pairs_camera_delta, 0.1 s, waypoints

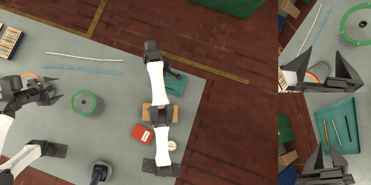R 161 -108 982, 37 10 93, -37 93 5, 22. L -369 -23 840, 41 -28 87, 19 96 22, 75. Camera 997, 0 -19 -98

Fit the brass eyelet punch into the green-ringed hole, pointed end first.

R: position x=-2 y=+1 z=+8 rotation rx=+0.2 ry=-0.1 rz=+0.3
